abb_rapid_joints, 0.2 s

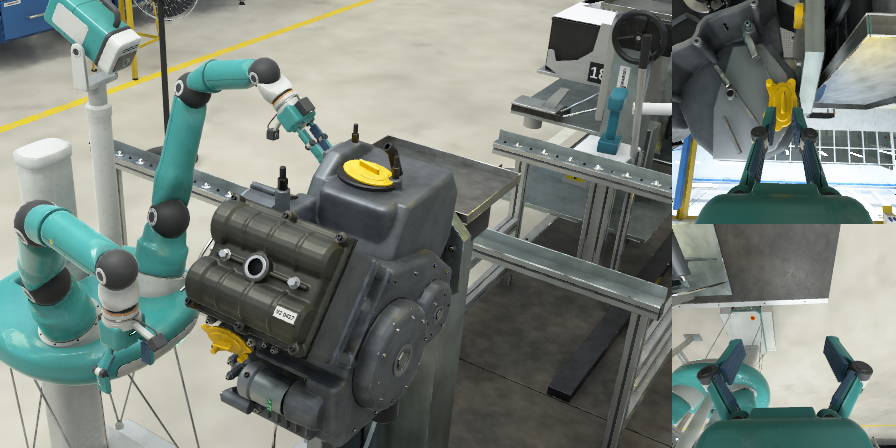R joints 9 25 63 -20 89 -9, 514 -378 1068, 0 0 -100, 0 -100 0, 96. L joints -16 -7 85 -29 57 12, 494 275 1292, 77 -1 -64, 1 100 0, 20. Torso joints 494. Camera 1576 -1288 2133, -49 73 -47, 82 57 4
T_ROB_R: MoveAbsJ [8.9,25.4,62.7,-19.8,88.8,-9.0], vmax, fine, tool0;
T_ROB_R: g_MoveTo 96.0;
T_ROB_L: MoveAbsJ [-15.8,-7.1,85.1,-29.3,57.4,11.6], vmax, fine, tool0;
T_ROB_L: g_MoveTo 20.3;
Set_torso [494.2];

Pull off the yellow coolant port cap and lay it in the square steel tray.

T_ROB_L: MoveAbsJ [-16.0,-7.2,85.0,-29.3,57.6,11.6], vmax, fine, tool0;
